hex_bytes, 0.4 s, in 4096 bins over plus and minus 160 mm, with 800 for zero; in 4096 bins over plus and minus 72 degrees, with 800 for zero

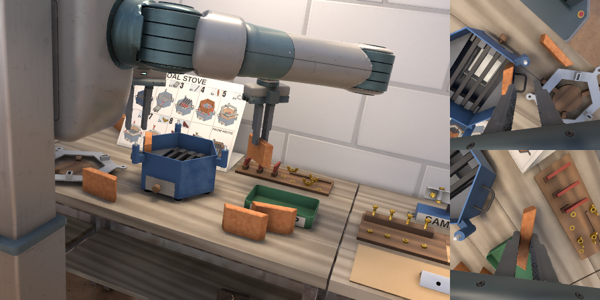R 149 427 1255, 0 100 1, 89 -1 46, 19. L -204 398 1195, -5 100 3, -91 -4 -41, 32. Base. Camera 589, 4 35 94, 99 -11 0

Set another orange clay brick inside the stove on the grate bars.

99941F5428027F7949FF38F1ADCA267D877C584BF0800800800
